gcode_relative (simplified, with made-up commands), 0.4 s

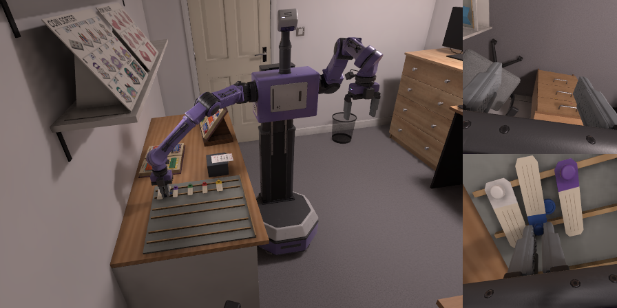R 413 -691 32, 0 0 -100, 8 100 0, 12. L 589 139 410, 0 0 -100, 0 100 0, 94. Base. Camera 1563 -453 884, -86 7 -51, 13 99 -8

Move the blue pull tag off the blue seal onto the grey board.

T1 G91 G1 X-0.8 Y9.5 Z31.2 A0.0 B0.0 C0.0 S9.9
